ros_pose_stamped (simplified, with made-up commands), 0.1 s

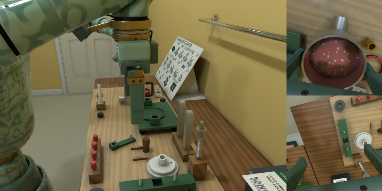R 511 -429 304, 0 0 -100, 0 100 0, 110. L 583 195 109, 0 0 -100, 1 100 0, 110. Base. Camera 472 -819 485, 14 91 -39, 99 -15 -1
right_pose: {position: {x: 0.5112, y: -0.4285, z: 0.3037}, orientation: {x: 0.000, y: -1.000, z: 0.000, w: 0.000}}
right_gripper: {position: 0.1100}
left_pose: {position: {x: 0.5831, y: 0.1954, z: 0.1094}, orientation: {x: -0.004, y: -1.000, z: -0.001, w: 0.002}}
left_gripper: {position: 0.1100}
base: {forward: 0.0000, left: 0.0000, turn_left: 0.000}

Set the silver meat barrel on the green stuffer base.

right_pose: {position: {x: 0.5110, y: -0.4287, z: 0.3036}, orientation: {x: 0.000, y: -1.000, z: 0.000, w: 0.000}}
left_pose: {position: {x: 0.5834, y: 0.1958, z: 0.1041}, orientation: {x: -0.004, y: -1.000, z: 0.000, w: 0.001}}
base: {forward: 0.0002, left: 0.0002, turn_left: 0.001}
